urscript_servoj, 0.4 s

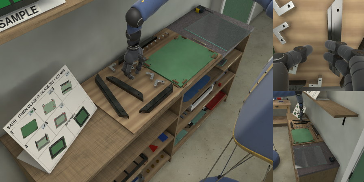R joints 103 22 -125 99 -59 7 90, 772 -93 109, 0 0 -100, 26 97 0, 25, tips 0 -24 177, 15 23 178, -15 23 178. Torso joints 828. Base. Camera 162 823 1124, 37 -58 -73, -84 -54 0
servoj([1.7989, 0.3905, -2.1790, 1.7205, -1.0287, 0.1292, 1.5651])
rq_move(213)
set_thumb([0.000, -0.024, 0.177])
set_index([0.015, 0.023, 0.178])
set_middle([-0.015, 0.023, 0.178])
set_torso([0.828])
set_base([0.000, 0.000, 0.0000])

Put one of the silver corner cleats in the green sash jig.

servoj([1.7782, 0.3533, -2.2001, 1.5601, -1.0162, 0.1947, 1.4644])
set_torso([0.829])
